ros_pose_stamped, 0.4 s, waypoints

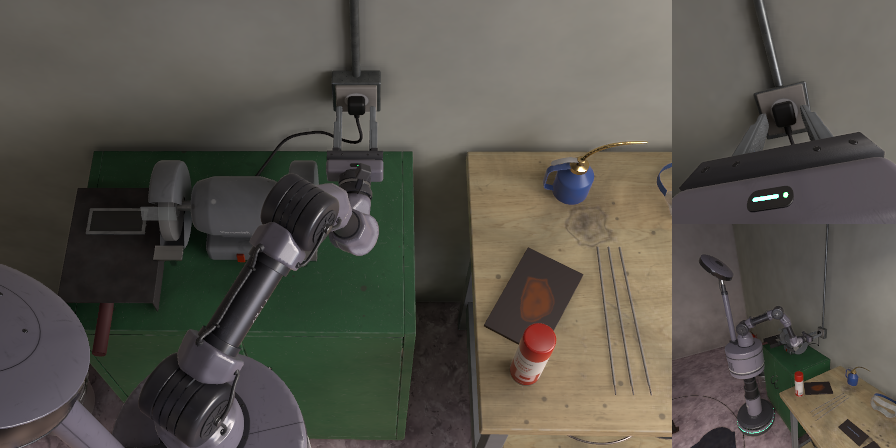R 591 -401 253, 97 -24 7, -24 -97 0, 56. Camera -443 -192 1763, 47 -7 -88, -22 -98 -4
pose: {position: {x: 0.5914, y: -0.4010, z: 0.2531}, orientation: {x: 0.676, y: -0.085, z: 0.727, w: 0.089}}
gripper: {position: 0.0560}

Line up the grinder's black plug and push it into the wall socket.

pose: {position: {x: 0.5368, y: -0.3875, z: 0.2532}, orientation: {x: 0.675, y: -0.084, z: 0.728, w: 0.088}}
